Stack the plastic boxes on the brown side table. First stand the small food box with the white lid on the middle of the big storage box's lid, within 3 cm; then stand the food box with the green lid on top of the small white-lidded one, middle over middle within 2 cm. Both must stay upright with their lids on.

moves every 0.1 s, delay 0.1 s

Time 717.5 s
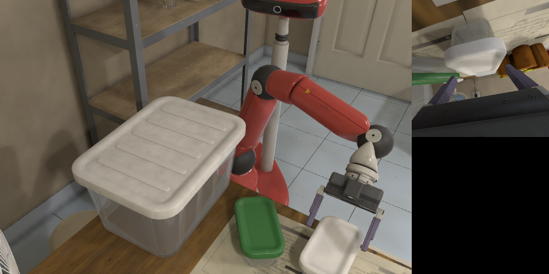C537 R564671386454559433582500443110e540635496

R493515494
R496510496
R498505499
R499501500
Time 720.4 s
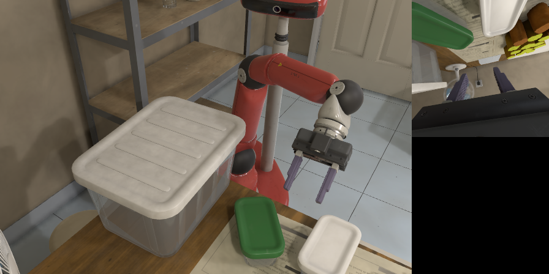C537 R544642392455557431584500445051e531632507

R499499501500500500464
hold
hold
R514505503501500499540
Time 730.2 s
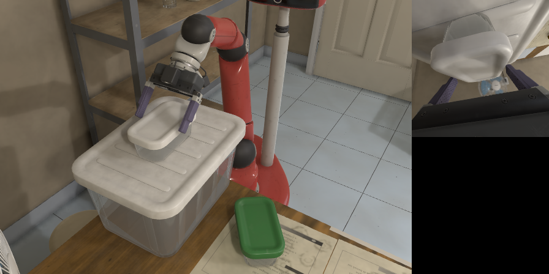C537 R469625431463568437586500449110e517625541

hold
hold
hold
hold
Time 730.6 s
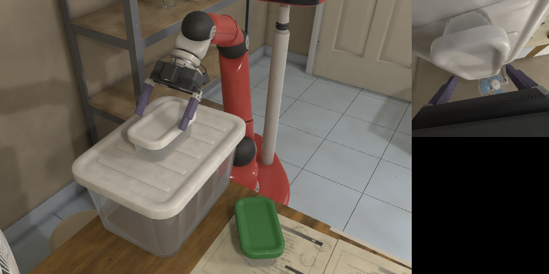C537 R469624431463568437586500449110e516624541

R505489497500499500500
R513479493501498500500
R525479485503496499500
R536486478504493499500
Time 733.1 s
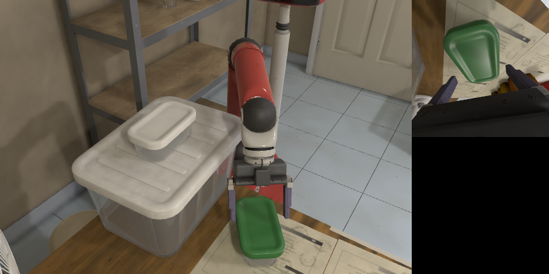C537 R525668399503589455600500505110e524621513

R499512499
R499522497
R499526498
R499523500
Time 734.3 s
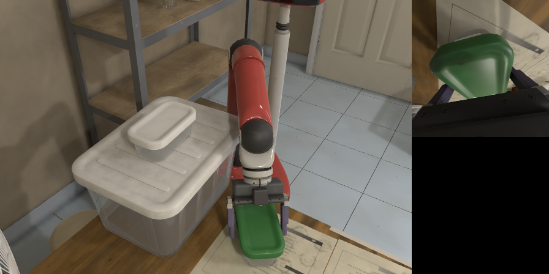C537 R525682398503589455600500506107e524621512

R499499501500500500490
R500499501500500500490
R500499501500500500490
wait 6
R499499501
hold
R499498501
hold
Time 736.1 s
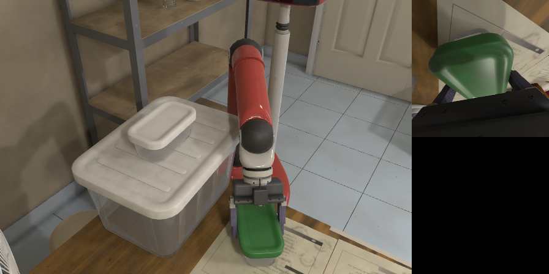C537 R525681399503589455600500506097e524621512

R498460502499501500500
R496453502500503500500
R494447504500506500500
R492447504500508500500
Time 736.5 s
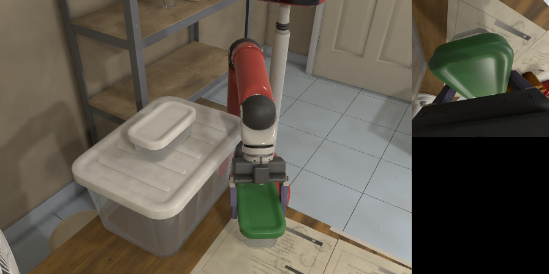C537 R524663399501589455600500503097e524621513

R489447506500510500500
R486448507500511500500
R483449509499511500500
R480451512500511500500
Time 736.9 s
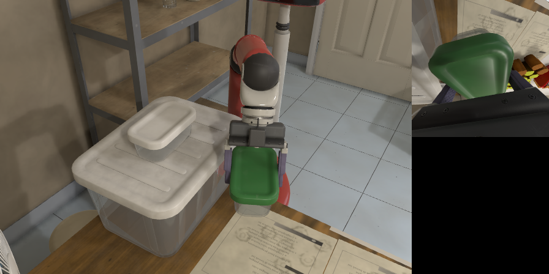C537 R519641402494589455599500488097e525622509

R476453514500512500500
R472456516500512500500
R467461519500512500500
R463466522500511500500
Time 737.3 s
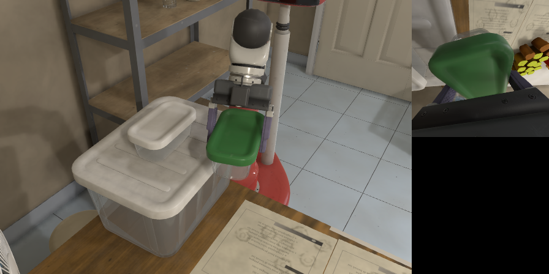C537 R509621408487589457596500471097e525623502

R459472525500511500500
R456479527500511500500
R454487527500510500500
R454493528500508500500
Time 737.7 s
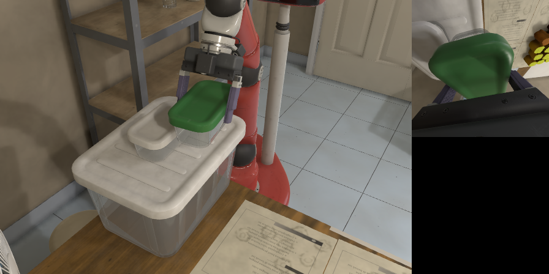C537 R492610419480589459590500456097e522624496

R458499527500506500500
R462503524
R470505519500501501500
R477505515
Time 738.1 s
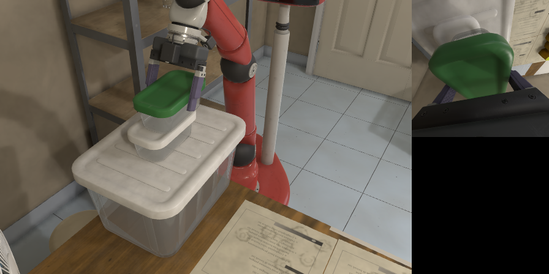C537 R474611429478589461586499449097e518623501

R488503509
hold
R500499500
R500499500
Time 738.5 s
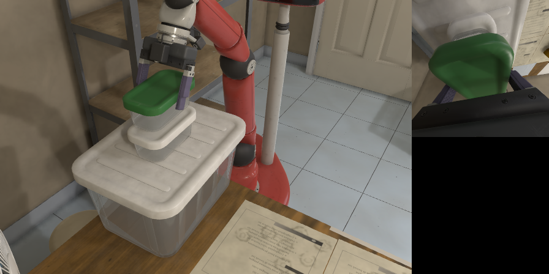C537 R470612433477589461586500449097e518623505

hold
hold
R500503500
R500507500
R501508501
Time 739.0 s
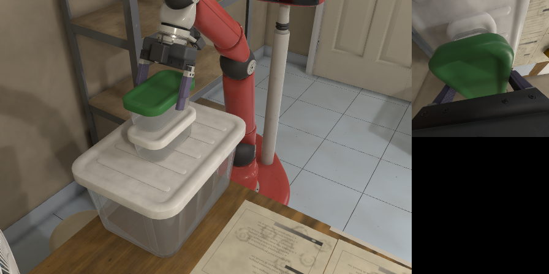C537 R470613432477589461586500449097e518622505

R501507501
R500506501
R499504501
R500502501
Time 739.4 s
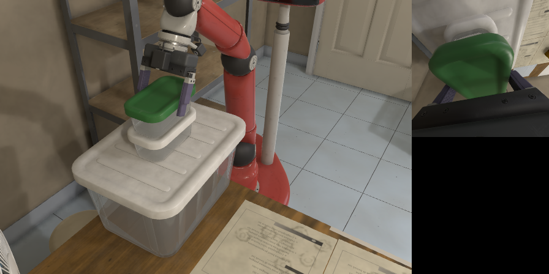C537 R470616432477589461586500449097e519622509

hold
hold
R500501500501500500513
hold
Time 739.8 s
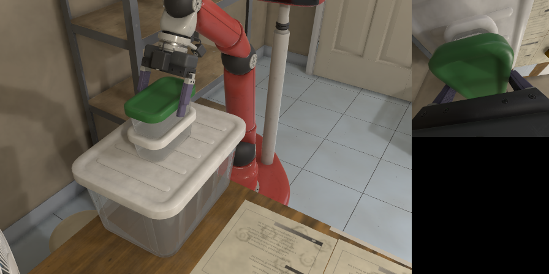C537 R470616432477589460586500449097e519622510

hold
R500500501
R500499502
R503492507
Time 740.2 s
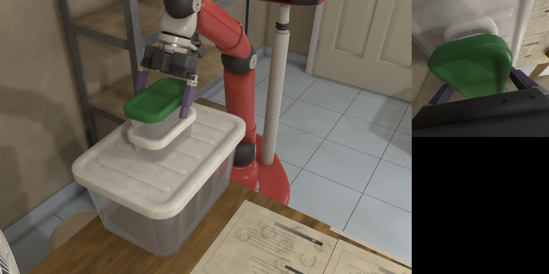C537 R470617432477589461586500449110e519622510

R507485514
R513478523
R517475530
R520477535
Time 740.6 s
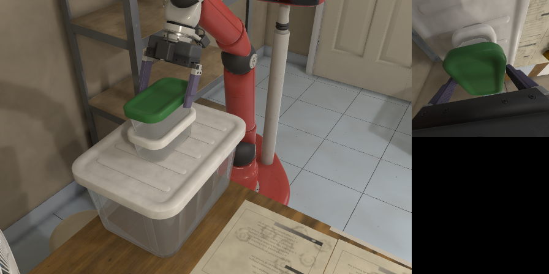C537 R473611438477589461586500449110e519622511

R521481538
R520486536
R516491530
R509496517
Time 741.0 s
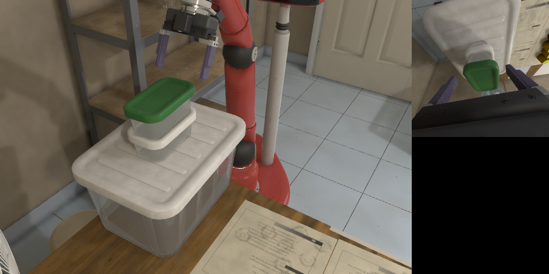C537 R482603453477589461586500449110e520621520

hold
hold
hold
hold
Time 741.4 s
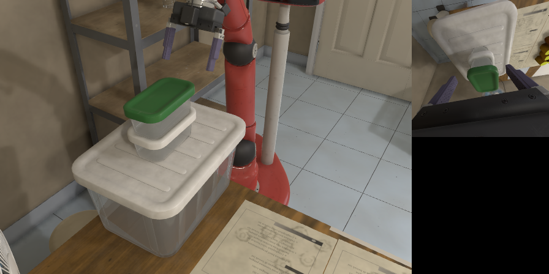C537 R485602457477589461586500449110e521621523

hold
hold
R500501499
hold
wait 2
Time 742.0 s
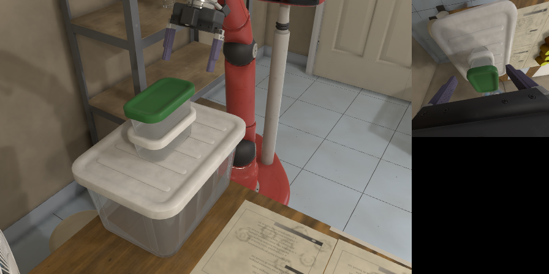C537 R485602457477589461586500449110e521621524

hold
hold
hold
hold
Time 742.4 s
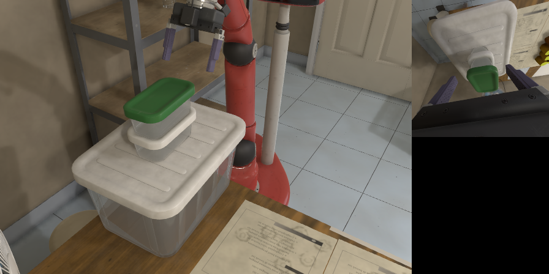C537 R485602457477589461586500449110e521621524

hold
hold
hold
hold
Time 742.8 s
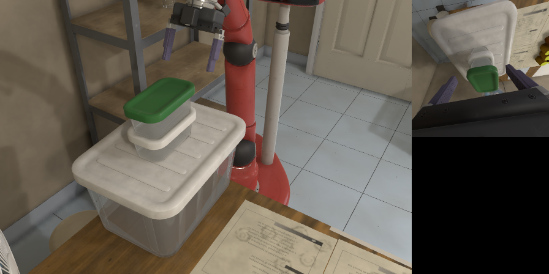C537 R485602457477589461586500449110e521621524

done
